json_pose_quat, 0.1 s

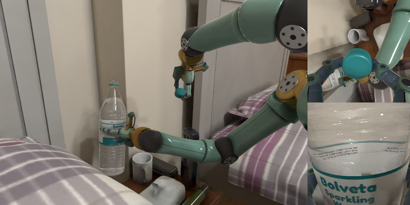R 607 -318 271, 70 -72 -6, -71 -68 -17, 78, tips 0 -43 96, 0 46 96. L 399 -233 411, 10 -49 -87, -34 80 -49, 24, tips 0 16 96, 0 -19 96. Camera 504 416 605, -4 -95 -32, -100 4 0
{"right": {"position": [0.607, -0.318, 0.271], "rotation": [0.211, 0.644, -0.341, 0.651], "gripper": 0.078, "thumb": [0.000, -0.043, 0.096], "index": [0.000, 0.046, 0.096]}, "left": {"position": [0.399, -0.233, 0.411], "rotation": [0.002, -0.182, 0.949, -0.258], "gripper": 0.024, "thumb": [0.000, 0.016, 0.096], "index": [0.000, -0.019, 0.096]}}

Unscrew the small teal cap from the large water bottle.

{"right": {"position": [0.610, -0.329, 0.269], "rotation": [0.179, 0.618, -0.378, 0.666], "gripper": 0.063, "thumb": [0.000, 0.008, 0.084], "index": [0.000, -0.016, 0.078]}, "left": {"position": [0.399, -0.232, 0.411], "gripper": 0.010, "thumb": [0.000, -0.010, 0.081], "index": [0.000, 0.020, 0.068]}}
